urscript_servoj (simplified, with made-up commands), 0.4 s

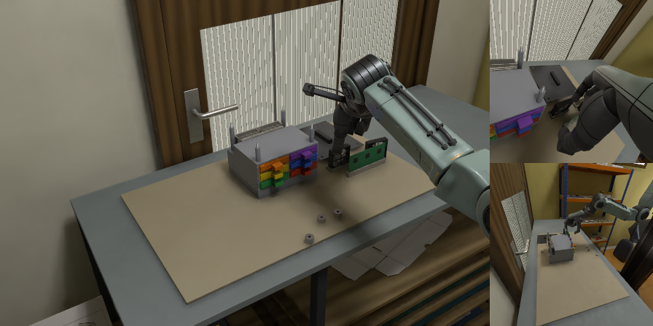R joints -10 9 99 -25 -73 52, 658 38 115, 18 10 -98, 77 -63 7, 39, tips 20 17 141, 20 97 145, 8 53 90, -13 48 80. Torso joints 827. Base. Camera -179 491 654, 82 -22 -53, -29 -95 -6
servoj([-0.1761, 0.1584, 1.7304, -0.4282, -1.2782, 0.9096])
rq_move(169)
set_thumb([0.020, 0.017, 0.141])
set_index([0.020, 0.097, 0.145])
set_middle([0.008, 0.053, 0.090])
set_ring([-0.013, 0.048, 0.080])
set_torso([0.827])
set_base([0.000, 0.000, 0.0000])

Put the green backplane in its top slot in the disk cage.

servoj([0.0147, 0.1383, 1.7045, -0.1194, -1.0720, 0.3048])
rq_move(210)
set_thumb([0.023, 0.030, 0.129])
set_index([0.023, 0.080, 0.131])
